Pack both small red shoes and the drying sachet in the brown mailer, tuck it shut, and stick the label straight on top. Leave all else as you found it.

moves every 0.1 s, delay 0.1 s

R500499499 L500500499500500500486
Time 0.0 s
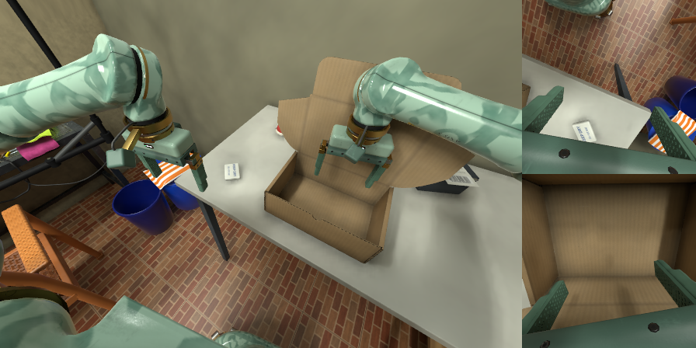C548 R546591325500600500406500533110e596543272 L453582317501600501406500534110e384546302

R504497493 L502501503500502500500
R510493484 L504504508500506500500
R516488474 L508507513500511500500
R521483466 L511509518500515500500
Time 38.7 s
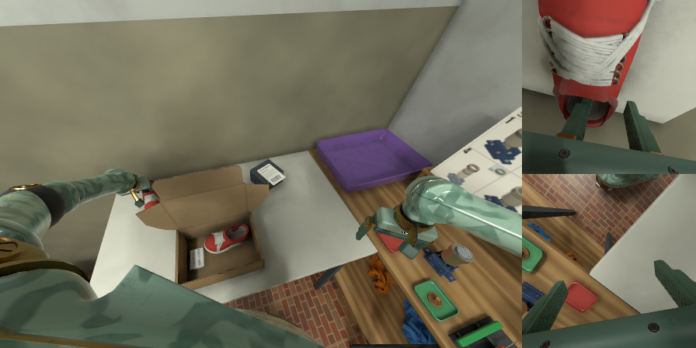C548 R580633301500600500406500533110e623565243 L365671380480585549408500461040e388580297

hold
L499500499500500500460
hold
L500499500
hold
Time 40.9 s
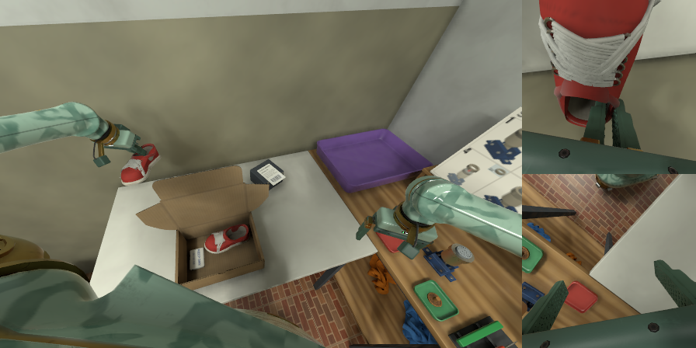C548 R580633301500600500406500533110e623565243 L395609375514589544403504523010e369541282

L542462480499520497500
L543464479499520497500
L544467477499520497500
L545470475499520497500
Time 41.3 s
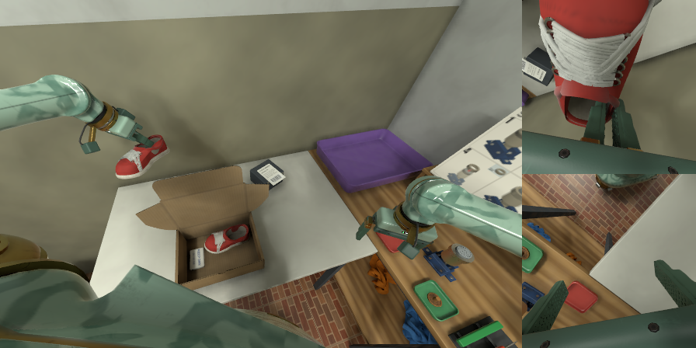C548 R580633301500600500406500533110e623565243 L413593366528588537413507549010e368537279

L546473474500519497500
L547476472500519497500
L548479470500519497500
L548482469500518497500
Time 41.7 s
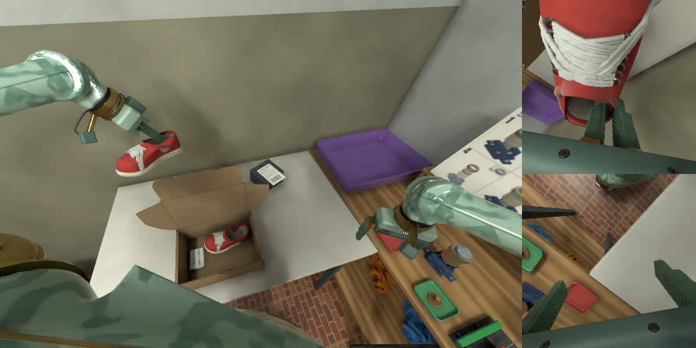C548 R580633301500600500406500533110e623565243 L432582355540587528431509571010e368538281

L548486468500518497500
L549490467500517497500
L549495467500516498500e509516522
L547501466500515498500e512517522
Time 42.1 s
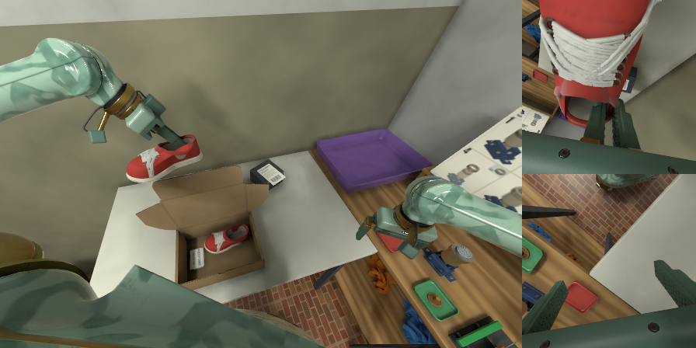C548 R580633301500600500406500533110e623565243 L452578341548586518451510586010e371544287

L545508466501514498500
L543517466501513499500
L539523468501512499500
L534531471501510499500
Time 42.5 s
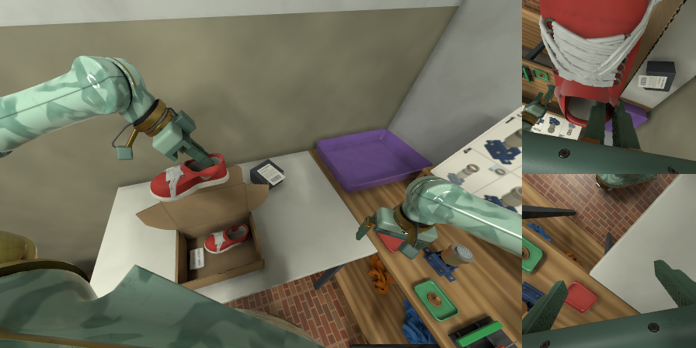C548 R580633301500600500406500533110e623565243 L469581329552585510467509594010e376551295

L528539474501506499500
L521545478501503500500
L514549483502501500500
L508552488502501501500
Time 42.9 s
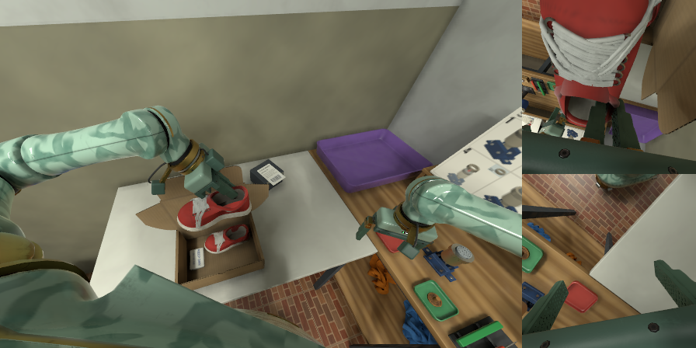C548 R580633301500600500406500533110e622565243 L483601317553584506477507597010e383565300

L504554491502501501500
L499555494502500501500
L496555497503500501500
L494552499503500501500
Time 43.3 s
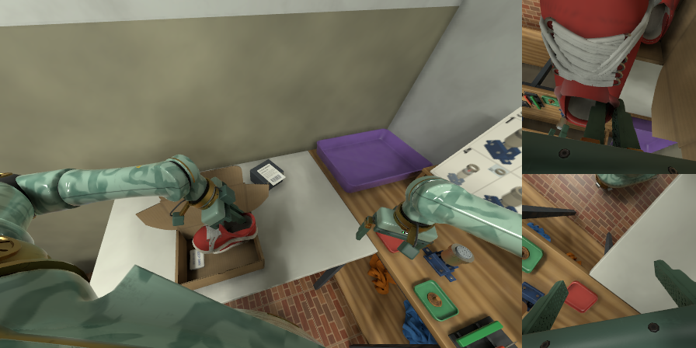C548 R580633301500600500406500533110e622565243 L484624314553585509478504597010e384576295

L493547500502500501500
L493538501502500501500
L495525501
L496514500
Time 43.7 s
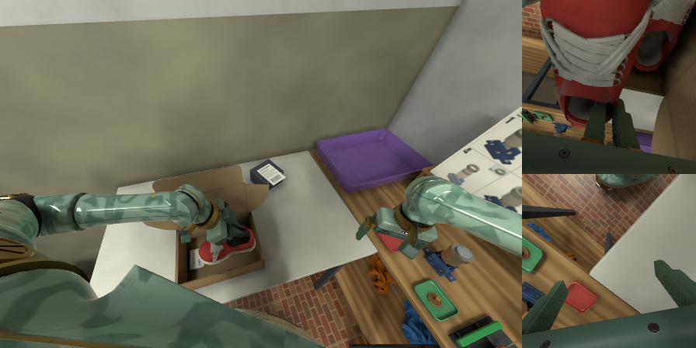C548 R580633301500600500406500533110e623565243 L483642314552585511478500598010e385581290

hold
hold
hold
L500508499
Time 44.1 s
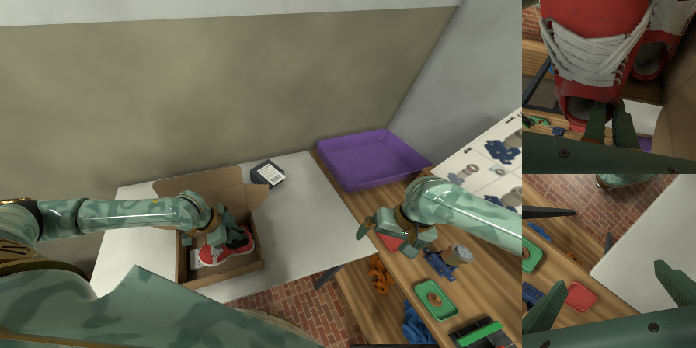C548 R580633301500600500406500533110e623565243 L482645314552585511478500598010e385582290

L500518498
L501527497500499500500
L500533498
L500534499
